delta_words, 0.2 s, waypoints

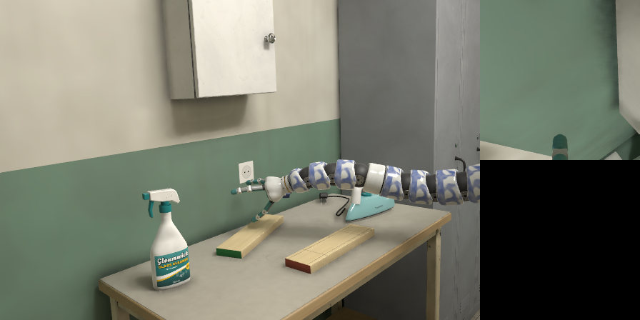R 1 378 1454, -88 33 35, -17 47 -87, 142, tips 0 -82 146, 71 41 147, -71 41 146. Camera 517, -1 16 99, 100 6 0

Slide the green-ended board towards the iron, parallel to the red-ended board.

R left 16 up 1 away 3 tipaway 12 ccw 2 tipleft 1t500501500i499500500m500500500
